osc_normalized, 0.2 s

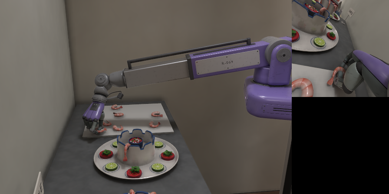R 747 273 19, 0 0 -100, 5 100 0, 0, tips 17 36 104, 18 63 104, 7 33 74, -8 28 67, -17 31 59. Base. Camera 244 1231 532, 27 -91 -31, -96 -28 -1

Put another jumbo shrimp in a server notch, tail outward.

[-0.116, 0.075, 0.177, -0.003, 0.009, -0.075, 1.00, -0.006, 0.001, 0.001, 0.000, 0.000, 0.000, 0.000, 0.000, 0.007, 0.001, 0.007, 0.001, 0.004, -0.001, 0.010, 0.000, 0.000, 0.000]
